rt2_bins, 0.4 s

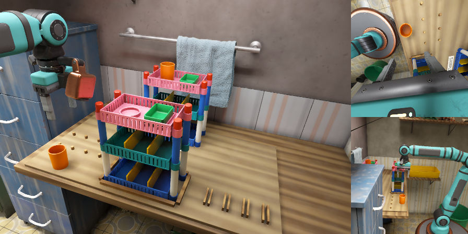R 444 81 241, 0 -1 -100, 97 25 0, 76. Camera 111 -514 563, 75 46 -48, 55 -84 5

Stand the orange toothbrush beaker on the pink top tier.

0 120 153 68 128 128 128 79
